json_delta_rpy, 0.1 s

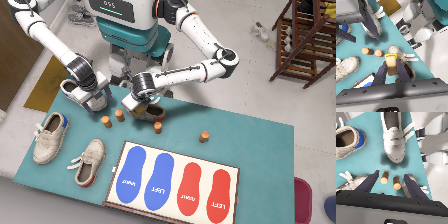R 465 72 121, 0 0 -100, -93 36 0, 91. L 416 215 143, -9 -27 -96, -94 33 0, 33. Base. Camera 741 468 961, -39 -13 -91, -38 92 3

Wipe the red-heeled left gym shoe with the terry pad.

{"left": {"grip": 0.00}, "base": {"forward": 0.0, "left": 0.0, "turn_left": 3.4}}
